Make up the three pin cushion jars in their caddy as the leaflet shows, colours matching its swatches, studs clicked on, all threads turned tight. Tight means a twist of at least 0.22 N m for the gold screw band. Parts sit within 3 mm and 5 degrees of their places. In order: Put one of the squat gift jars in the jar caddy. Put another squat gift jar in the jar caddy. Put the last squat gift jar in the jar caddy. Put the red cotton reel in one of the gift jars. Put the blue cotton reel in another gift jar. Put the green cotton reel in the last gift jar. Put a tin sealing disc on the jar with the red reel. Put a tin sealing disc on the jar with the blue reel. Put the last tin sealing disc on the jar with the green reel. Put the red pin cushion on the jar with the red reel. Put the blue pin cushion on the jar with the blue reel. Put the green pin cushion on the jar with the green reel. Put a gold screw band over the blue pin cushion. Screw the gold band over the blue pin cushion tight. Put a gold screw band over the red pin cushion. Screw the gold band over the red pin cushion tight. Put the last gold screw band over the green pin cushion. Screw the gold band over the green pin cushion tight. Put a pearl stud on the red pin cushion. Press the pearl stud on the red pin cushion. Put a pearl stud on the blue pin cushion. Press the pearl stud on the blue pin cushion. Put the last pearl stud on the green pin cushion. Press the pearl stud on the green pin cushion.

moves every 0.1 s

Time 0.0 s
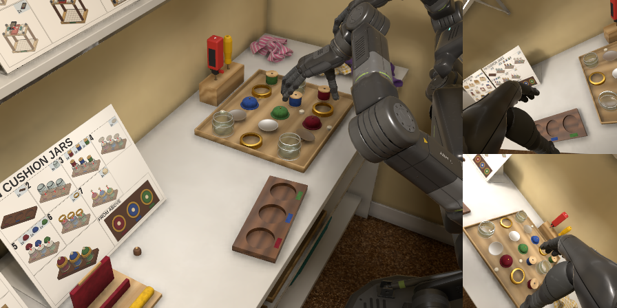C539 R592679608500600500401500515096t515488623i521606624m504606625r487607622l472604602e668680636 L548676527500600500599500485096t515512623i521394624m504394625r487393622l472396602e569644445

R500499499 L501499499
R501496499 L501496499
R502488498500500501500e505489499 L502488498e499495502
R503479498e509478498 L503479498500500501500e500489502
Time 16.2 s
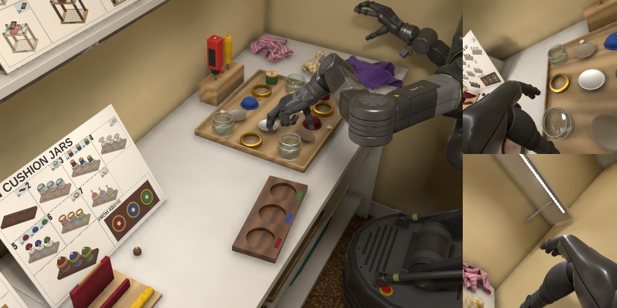C539 R618712698430541559457410511096t515488623i521606624m504606625r487607622l472604602e724748636 L543730567500600501600500496096t515512623i523396625m506395625r490460569l479462562e576668488

L500518501t500496501i501507501m500505500
L500525501t500494501m500505500
L499528501t500498501i501500500m500501500
L499525501t500492501i500503500m500502500r500500499l500500499
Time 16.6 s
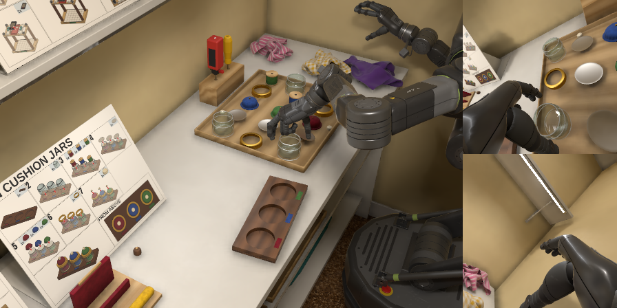C539 R618712698430541559457410511096t515488623i521606624m504606625r487607622l472604602e724748636 L543739568500600500600500496089t515506625i524403626m506400625r490460566l478461560e575672490

L500519501t500498500i499500500m500502500
L500512501t500497500i499501500m500503500
L500507500t500490501i499506501m500508500r500499498l501500498
L500503500t499500500i500501500m500501500r500500501l501500500
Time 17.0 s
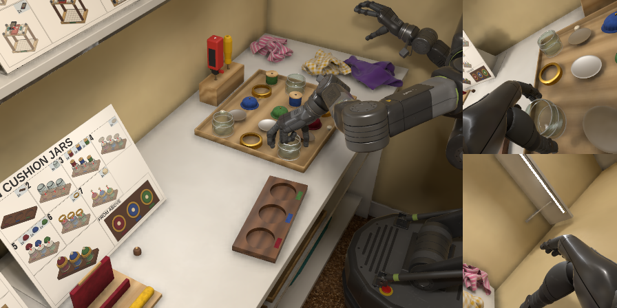C539 R618712698430541559457410511096t515488623i521606624m504606625r487607622l472604602e724748636 L543745568500600500600500496079t515500625i523406626m506405625r490460565l479461559e574674491

Lt500504499i501497499r500500501l500500501
hold
L500499501499500500500t500501499i500501500m500503500
Lt500494500i500508500m500510500
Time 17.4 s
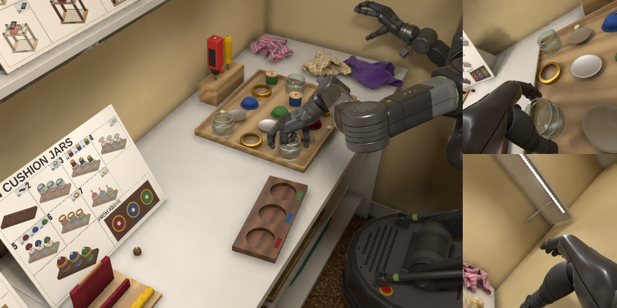C539 R618711698430541559457410511096t515488623i521606624m504606625r487607622l472604602e724748636 L543746567500600500600500496084t515503625i524404625m506404625r490460566l478461559e574674491

Lt500489500i500513500m500512500
Lt500489500i500512500m500512500
Lt500489500i500505500m500501500
Lt500497500i500501500m500501500
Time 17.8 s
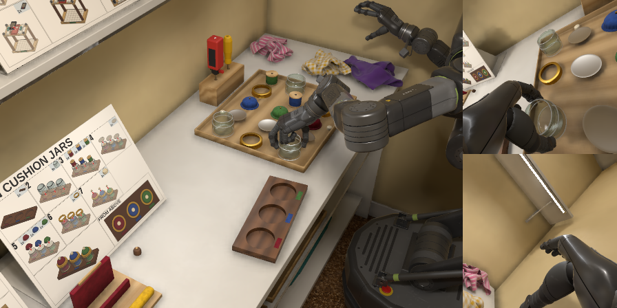C539 R618712698430541559457410511096t515488623i521606624m504606625r487607622l472604602e724748636 L543746568500600500600500496065t515495625i524415625m506415626r490460566l478461559e574674491

Lt500488500i499505500m500505499r500500498l501500498
Lt501481499i499510500m500511498r500500497
Lt501479498i499512499m500512498r500500497l501500497
Lt501478498i499512499m500512498r500500497
Li499512499m500512498r500500497l500500498
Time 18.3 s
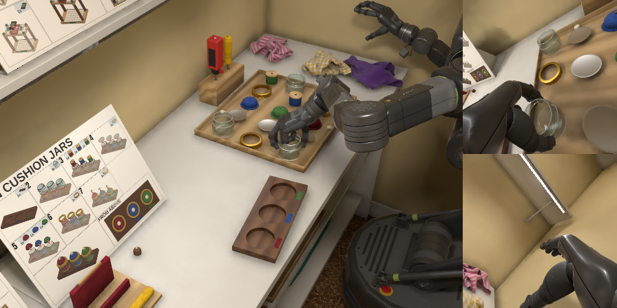C539 R618712698430541559457410511096t515488623i521606624m504606625r487607622l472604602e724748636 L543746568500600500600500496063t515493624i524416625m506415625r490460563l479461556e574674491

Lt501477498r500500497l500500498
Lr500500497l500499498
L500498500
L500491499r500499497l500499498e501493498
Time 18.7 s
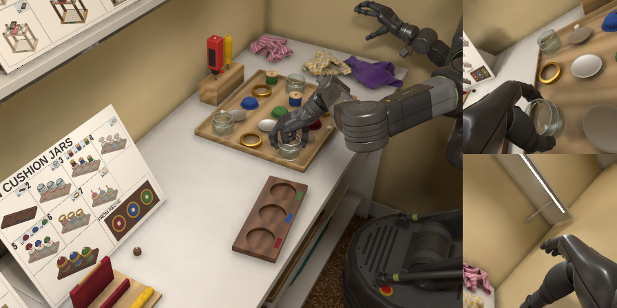C539 R618712698430541559457410511096t515488623i521606624m504606625r487607622l472604602e724748636 L543746567500600500600500496063t515493625i524416625m506415625r491460559l479460554e574674491

L498483495
L494477483500499500500
L490478468500498500500r499499499l500499498
L487485455500497500500
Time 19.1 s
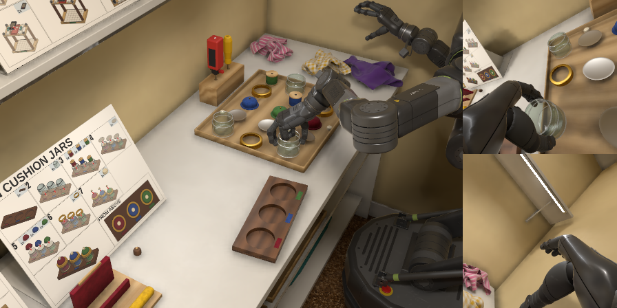C539 R618712698430541559457410511096t515488623i521606624m504606625r487607622l472604602e724748636 L541738560500600500600500498063t515493625i524416625m506416625r490459557l478459552e579671483

L485494448500496500500
L484498446500495500500r500498499
L483499445500495500500
L483499446500496500500
